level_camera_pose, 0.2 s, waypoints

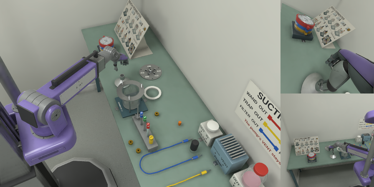R -136 1089 1202, -1 100 0, 47 0 88, 53, tips 15 13 122, 21 81 123, 4 82 123, -12 84 119, -28 84 106. Base. Camera 2017, 0 75 66, 100 0 0
R466772550499600500547500588053t500500500i500500500m500500500r500500500l500500500 B500500500

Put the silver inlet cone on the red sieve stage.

R469776543500600500547500588056t500499500i500502500m500501500
